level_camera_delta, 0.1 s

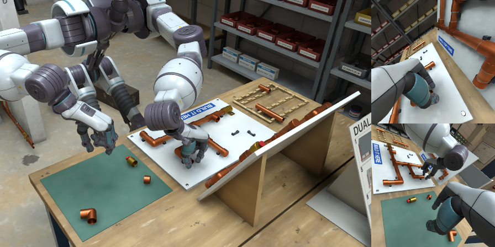R -237 678 828, -1 100 1, 99 1 -17, 21, tips 21 29 153, 22 87 155, 8 54 93. L 57 768 887, 1 100 1, -72 1 -69, 9, tips 21 -37 153, 23 -79 155, 8 -55 93. Base. Camera 1607, 2 57 82, 100 -4 0

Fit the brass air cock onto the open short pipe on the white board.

R505499506500517500500t500500500i500500499m500499499 L506472507500500500505t500503500i500497500m500501499 B500500500
